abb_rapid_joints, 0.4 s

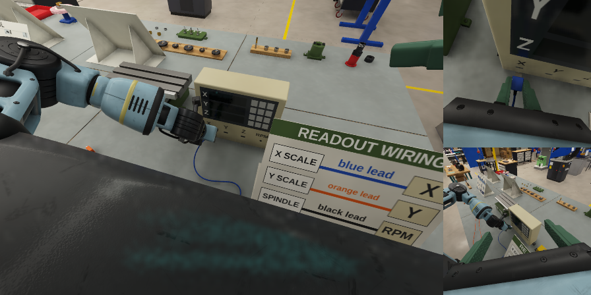R joints 80 48 -25 134 -91 78 17, 354 -125 492, 52 74 -44, 85 -50 16, 110. L joints 96 42 -121 112 -144 59 -85, 485 210 54, 57 2 -82, 0 -100 -2, 23. Torso joints 519. Base. Head 17 54. Camera 78 22 575, 57 18 -80, 30 -95 0
T_ROB_R: MoveAbsJ [80.3,47.8,-25.5,133.9,-91.2,78.1,17.2], vmax, fine, tool0;
T_ROB_R: g_MoveTo 110.0;
T_ROB_L: MoveAbsJ [95.8,41.7,-121.1,112.2,-144.0,58.9,-85.4], vmax, fine, tool0;
T_ROB_L: g_MoveTo 22.9;
Set_torso [519.4];
Set_base [0.0,0.0,0.0];
Set_head [17.5,53.5];

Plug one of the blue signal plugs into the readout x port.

T_ROB_L: MoveAbsJ [95.8,41.5,-121.0,111.4,-144.6,58.8,-85.6], vmax, fine, tool0;
T_ROB_L: g_MoveTo 0.3;
Set_base [-0.1,0.0,0.0];
